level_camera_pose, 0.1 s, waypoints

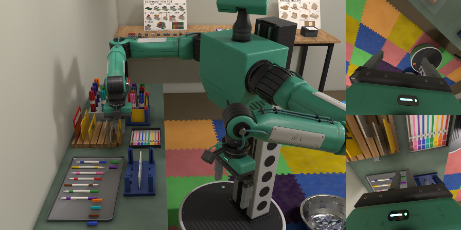R -223 736 1214, 0 100 0, 100 0 4, 16. L 156 600 690, 0 100 0, -44 0 90, 110. Base. Camera 850, 0 48 88, 100 0 0
R444684554500600500600500504016 L539650422500600500456500590110 B500500500

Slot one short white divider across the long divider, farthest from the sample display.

R440684560500600501600500503016
